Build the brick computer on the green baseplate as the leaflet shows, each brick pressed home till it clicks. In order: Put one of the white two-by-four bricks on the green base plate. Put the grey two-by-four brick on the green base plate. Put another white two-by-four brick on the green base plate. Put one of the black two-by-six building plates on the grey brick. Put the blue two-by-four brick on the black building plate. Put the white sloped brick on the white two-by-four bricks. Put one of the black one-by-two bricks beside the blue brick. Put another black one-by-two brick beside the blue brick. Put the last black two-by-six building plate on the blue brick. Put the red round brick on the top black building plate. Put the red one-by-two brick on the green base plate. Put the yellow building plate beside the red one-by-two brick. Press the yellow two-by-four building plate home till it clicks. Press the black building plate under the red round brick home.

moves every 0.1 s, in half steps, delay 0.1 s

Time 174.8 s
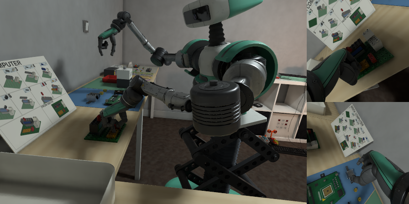C518 R438522512500600500416500445024t515519624i515574625m506544574r490540566l479539560e510527562 L465588414499600500599501490000t521456580i518455623m506456574r490460566l478462560e534531339

L506526501i499496502
L507510499
L507494499
L504492500i499495501
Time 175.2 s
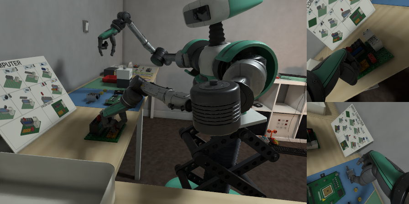C518 R438522512500600500416500445024t515519624i515574625m506544574r490540566l479539560e510527562 L466588414500600500599500490000t521456580i518454624m506456574r490460566l478462560e534531339

L502492501
Li500498501
L500498500
L500498500i500499500
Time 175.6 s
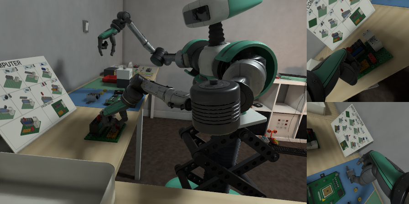C518 R438522512500600500416500445024t515519624i515574625m506544574r490540566l479539560e510527562 L466587414500600500599500490000t521456580i517452625m506456574r490460566l478462560e534530339

L500476500
L496450502
L479430516i500501500
L461428533i500502500e457470531
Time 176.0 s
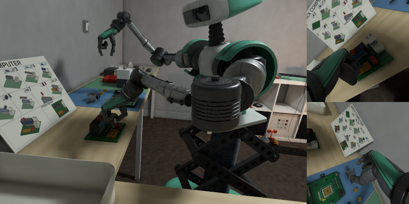C518 R438522512500600500416500445024t515519624i515574625m506544574r490540566l479539560e510527562 L465580415500600500599500490000t521456580i517452624m506456574r490460566l478462560e534528339

L440452549i500501500e440476549
L431482557i500499500
L444510546
L465522529i500499500
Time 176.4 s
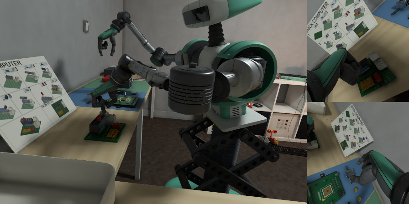C518 R438522512500600500416500445024t515519624i515574625m506544574r490540566l479539560e510527562 L452572425500600500599500490000t521456580i517453624m506456574r490460566l478462560e522524348

L486520513
Li500498501
hold
hold
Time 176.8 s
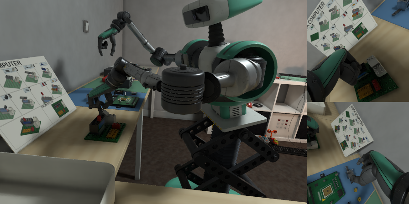C518 R438522512500600500416500445024t515519624i515574625m506544574r490540566l479539560e510527562 L449575427500600500599500490000t521456580i518454624m506456574r490460566l478462560e519526352

L500500500
hold
L500502500
L500506500
L500508500
L500508500
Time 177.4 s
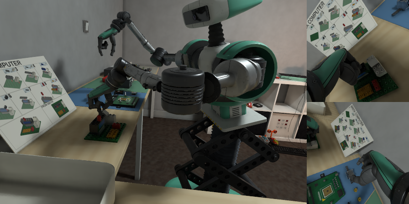C518 R438522512500600500416500445024t515519624i515574625m506544574r490540566l479539560e510527562 L449576427500600500599500490000t521456580i518452625m506456574r490460566l478462560e519526352

L500510500
L502516501i499499500
L502526501
L502532501
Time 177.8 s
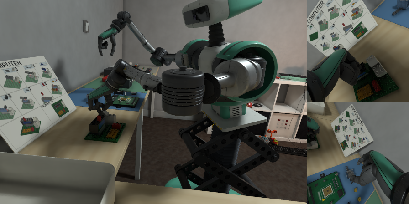C518 R438522512500600500416500445024t515519624i515574625m506544574r490540566l479539560e510527562 L449577427499600500599501490000t521456580i518454624m506456574r490460566l478462560e519527352

L504536500i499497501
Li499494502
L507526499i498493502
L505508498i498492502
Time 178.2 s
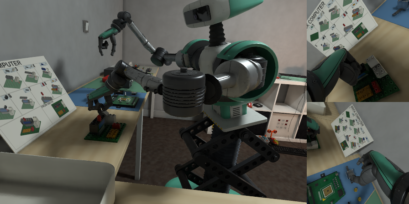C518 R438522512500600500416500445024t515519624i515574625m506544574r490540566l479539560e510527562 L448577427497600501599503490000t521457580i518456623m506456574r490460566l478462560e519528352

L504498500498500495500
L503496499i499496501
Li499496501
Li499495501
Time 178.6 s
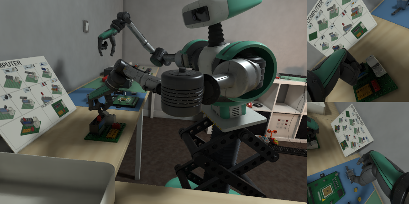C518 R438523512500600500416500445024t515519624i515574625m506544574r490540566l479539560e510528562 L449577427500600500599500490000t521456580i517453624m506456574r490460566l478462560e519527352

Li500498501
Li500499500
Li500499500
L500488500e500488500
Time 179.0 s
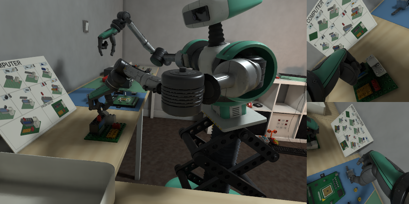C518 R438522512500600500416500445024t515519624i515574625m506544574r490540566l479539560e510527562 L449576427500600500599500490000t521456580i517452625m506456574r490460566l478462560e519527352

L501466498e501478498
L502446485
L507436460
L510438434
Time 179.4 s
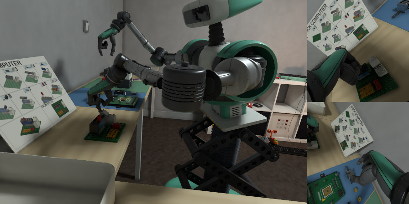C518 R438522512500600500416500445024t515519624i515574625m506544574r490540566l479539560e510527562 L449570426500600500599500490000t521456580i517452624m506456574r490460566l478462560e519524351

L511454416
L512474406e558488446
L512486401e565492447
L513494399e570498450
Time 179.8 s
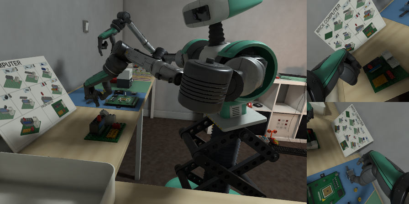C518 R438522512500600500416500445024t515519624i515574625m506544574r490540566l479539560e510527562 L452560410500600500599500490000t521456580i517452624m506456574r490460566l478462560e530520341

L513498399
L514500402
L511500407498500499500
L510500421
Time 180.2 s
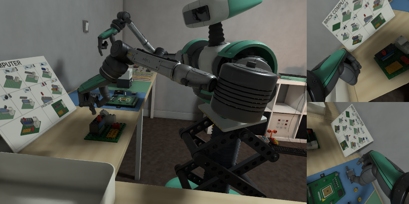C518 R438522512500600500416500445024t515519624i515574625m506544574r490540566l479539560e510527562 L455559388500600501599500490000t521456580i517452624m506456574r490460566l478462560e545520332

L508500438
L505500459
L504500481
hold
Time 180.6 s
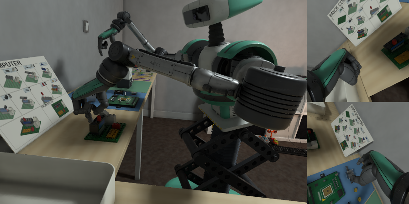C518 R438522512500600500416500445024t515519624i515574625m506544574r490540566l479539560e510527562 L457559374500600500599500490000t521456580i517452624m506456574r490460566l478462560e553521328

hold
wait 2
Lt500500502m500500501
Lt499501515i499487503m499500510r500501503l500500501
Lt497517537i500465505m498492530r500501521l501502512
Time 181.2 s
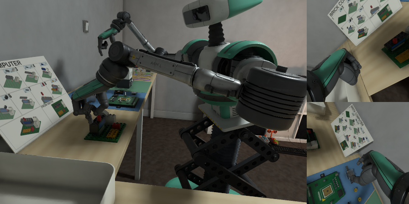C518 R438522512500600500416500445024t515519624i515574625m506544574r490540566l479539560e510527562 L458559374500600500599500490000t521456581i517451624m506456575r490460566l478462560e554521328

Lt495544541i501453501m498464546r498477548l499492536
Lt496550527i504458497m498442539r497442550l495460547
Lt497540507i504474495m500448520r498440532l493439531
Lt499520498r500460508l496444506
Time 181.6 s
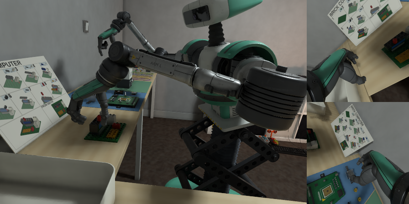C518 R438522512500600500416500445024t515519624i515574625m506544574r490540566l479539560e510527562 L458559374500600500599500490077t516499625i519401626m503413625r487424621l475441606e554521328

Lm500489499r500481499
Lr500490498l500488494
Lr500494499
Lm500499500
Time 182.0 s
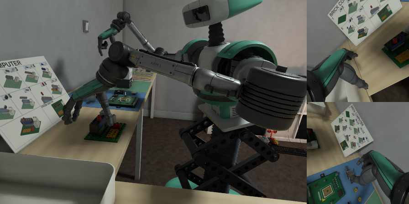C518 R438522512500600500416500445024t515519624i515574625m506544574r490540566l479539560e510527562 L458559374500600500599500490096t515512623i521398625m504394625r487394622l472398603e554521328

hold
hold
hold
hold
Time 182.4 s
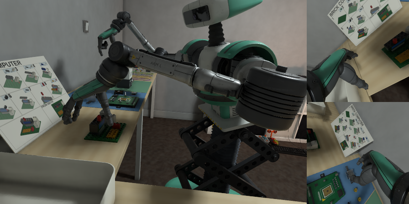C518 R438522512500600500416500445024t515519624i515574625m506544574r490540566l479539560e510527562 L458559374500600500599500490096t515512623i521397625m504394625r487393622l473399604e554521328

hold
hold
hold
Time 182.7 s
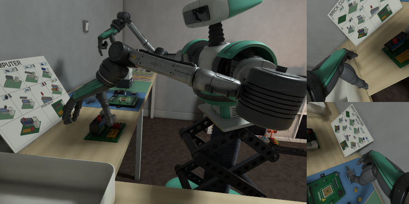C518 R438522512500600500416500445024t515519624i515574625m506544574r490540566l479539560e510527562 L458559374500600500599500490096t515512623i521397625m504394625r487393622l473399604e554521328

hold
hold
hold
hold
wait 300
done
